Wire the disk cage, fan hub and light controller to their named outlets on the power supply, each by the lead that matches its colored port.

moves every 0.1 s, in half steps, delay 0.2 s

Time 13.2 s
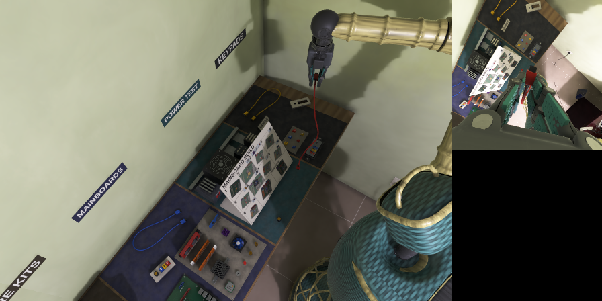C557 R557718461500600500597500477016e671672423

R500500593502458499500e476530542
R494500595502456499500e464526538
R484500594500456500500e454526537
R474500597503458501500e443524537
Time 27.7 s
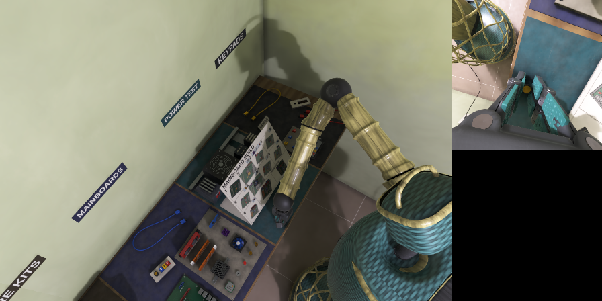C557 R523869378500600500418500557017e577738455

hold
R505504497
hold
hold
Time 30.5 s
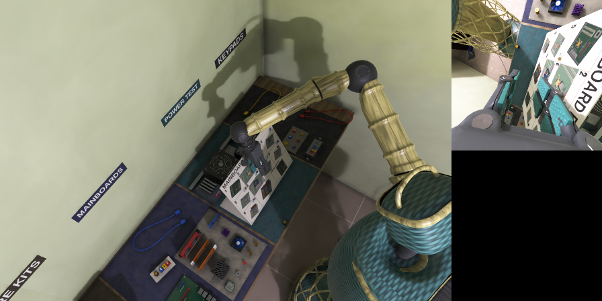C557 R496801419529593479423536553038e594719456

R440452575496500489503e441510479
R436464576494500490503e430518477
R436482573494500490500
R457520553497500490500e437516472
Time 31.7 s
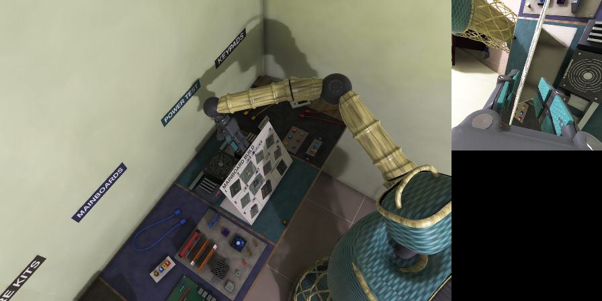C557 R479799443541587472429550550041e573726449

R508510493499500498495
R512524486499500498489
R518534483
R520538483500498500497
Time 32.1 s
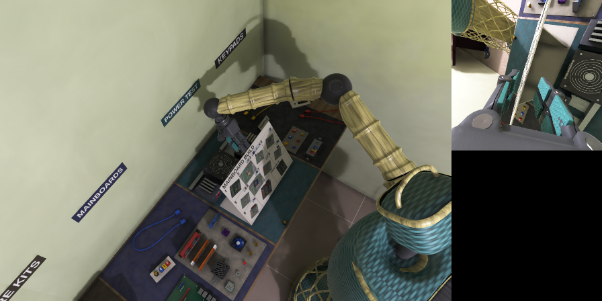C557 R481801442541586471429550550033e574726449

R521538485
R518536487
R513528490e512516512
R509520492e508514509
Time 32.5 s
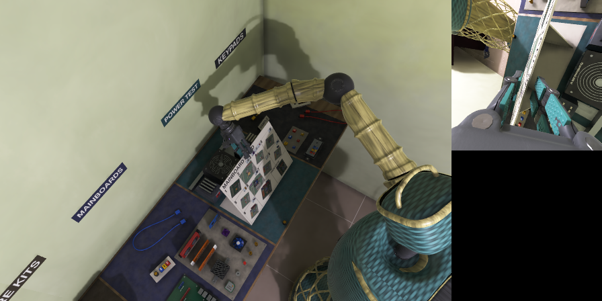C557 R485809439542586472429550549026e576727451

Re505504504
R501502497500500500497
hold
hold
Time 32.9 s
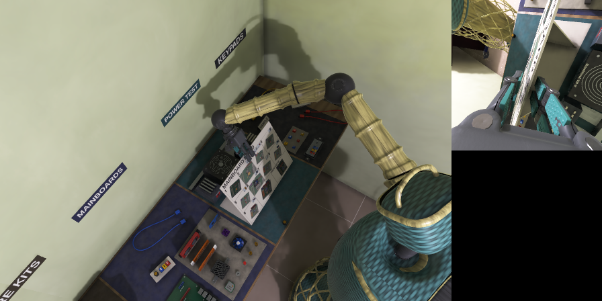C557 R486813438541586472429550549025e578729453

hold
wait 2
R500500500500500500477
R500500500
hold
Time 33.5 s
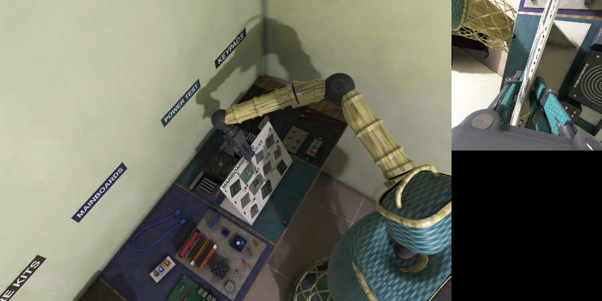C557 R486813438542586472429550549023e578729453

hold
R501500497
R509496492
R521494485
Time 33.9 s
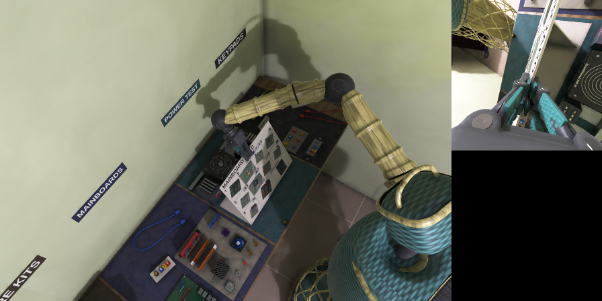C557 R486813438542586472429550549002e578729453

R532496479
R538496475
R543496470
R543496467e537488511
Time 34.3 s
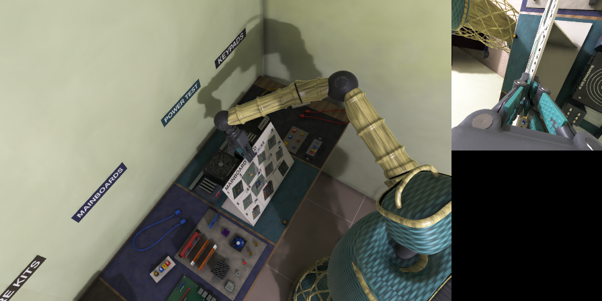C557 R491812434541587472429550549003e583726454

R546496468e537490511
R543496470e534492510
R540498474
R534500475499498498500
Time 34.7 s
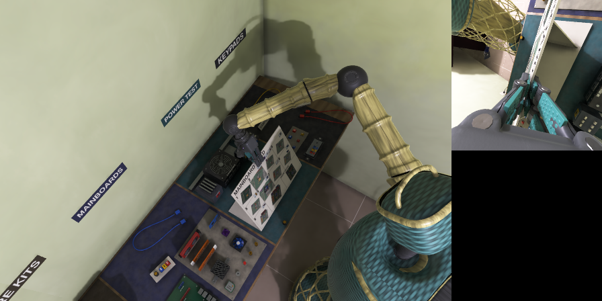C557 R500812428541587472428550549003e590724456

R525500480
R517500485
R509500495
R502500499
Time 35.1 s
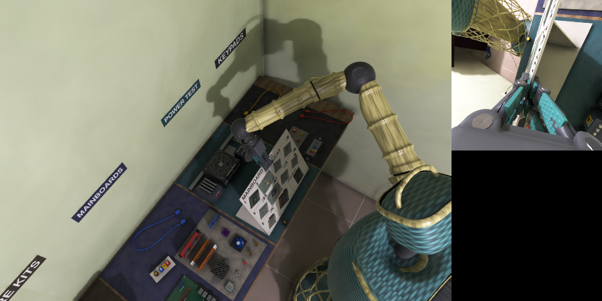C557 R508812423541587472428550549003e595722457

R500500500
hold
R502500499500500500524
hold
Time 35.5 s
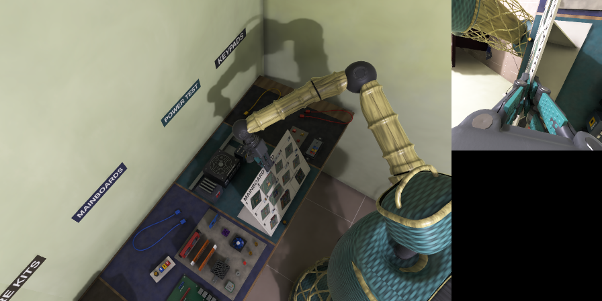C557 R509813422542586472428550548003e596721457

hold
hold
R497498499
R490482506
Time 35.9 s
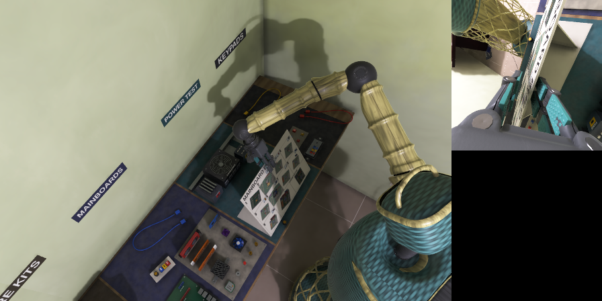C557 R509813422542587472428550548030e596721457

R481462511
R471440522e492484491
R467428534501502502500e494482490
R480440561502510503500e512484497
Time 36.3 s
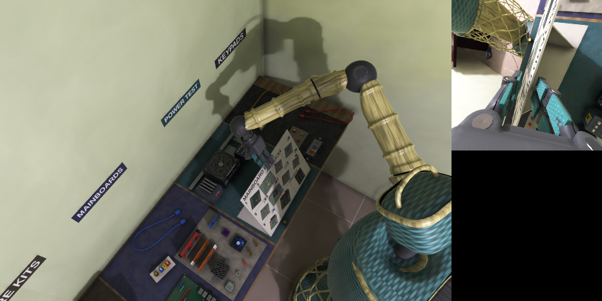C557 R505805425542587472428550548030e595719456

R497462585504518507503e532492507
R514482601507522508500e546498515
R523494605507522508504e552504518
R530504601509524507500e557506517
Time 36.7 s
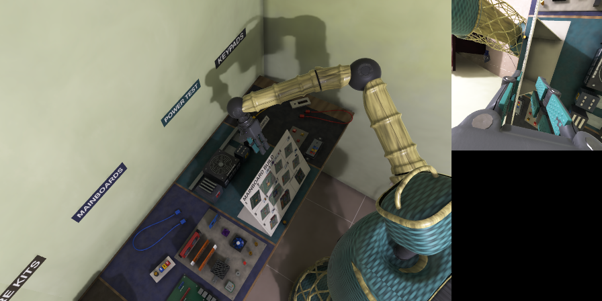C557 R504795442534589470433546558033e601717457

R537512597510524508500e561508517
R545516592510524508500e567510518
R553520589511524507500e570510516
R558528586511524507503e571510514
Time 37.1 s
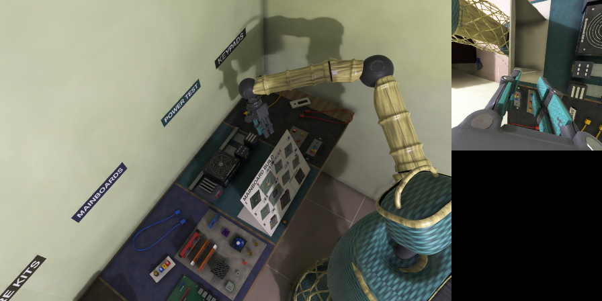C557 R510797462525592470441539570034e610718460

R562530580510524506504e570512512
R564530576510524506500e570516512
R566534572510524506500e571514509
R568536571512522504500e567514507
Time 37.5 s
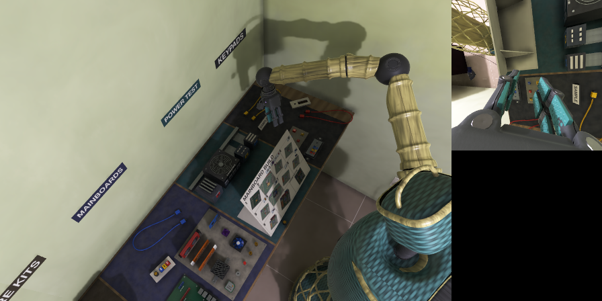C557 R524803481515595473453531583038e626721463

R569536573511522503500e563516504
R568536571511524503503e560520504
R566536572511524503504e558516500
R568534571513524502500e554516500
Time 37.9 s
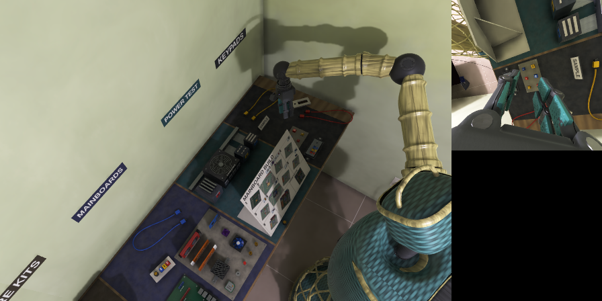C557 R539811497507597479468523592040e641725465

R568534571513524502500e551518500
R569536573513522502500e546516498
R567536574513522502500e541518499
R568536571512524500503e538518498
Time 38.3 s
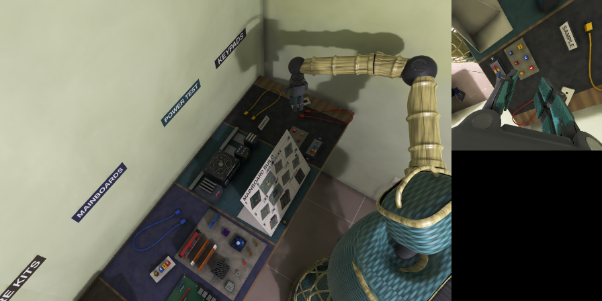C557 R557820516502599487488513598042e655730465

R568538571512524500500e531520500
R564544569512522500500e524522502
R559556563511518498500e518528503
R549572550509514499500e509532507
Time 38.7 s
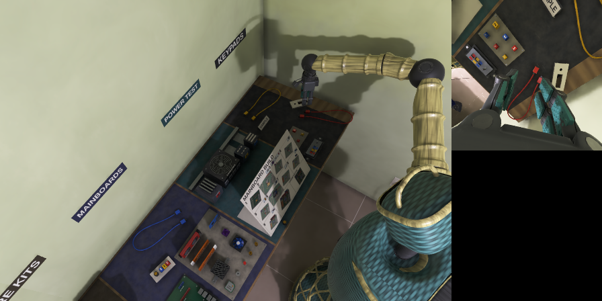C557 R570828530500600494503506600045e661733465

R537584539506510499500e499538510
R524584525504506500500e493540511
R513576513e489532509
R505556504e486524508
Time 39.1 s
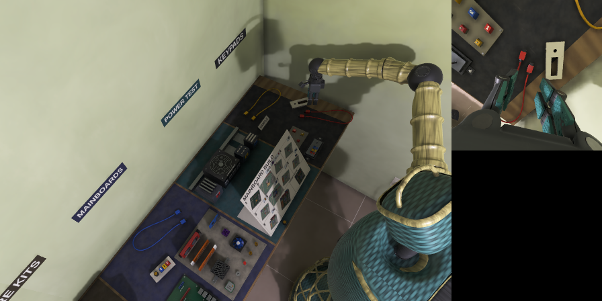C557 R580844541500600499513501599045e663740466

R501536502e491518505
R500516500e495508503
R499504498e497502502
Re501504502
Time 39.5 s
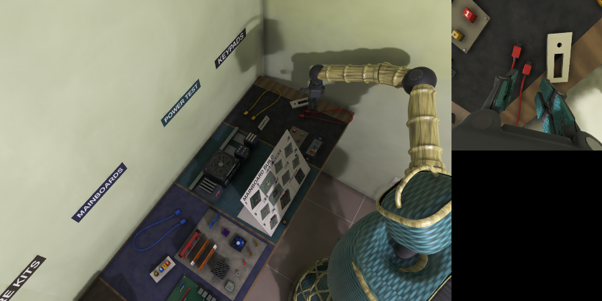C557 R582856542500600500514500599045e661746468

hold
hold
hold
hold
hold
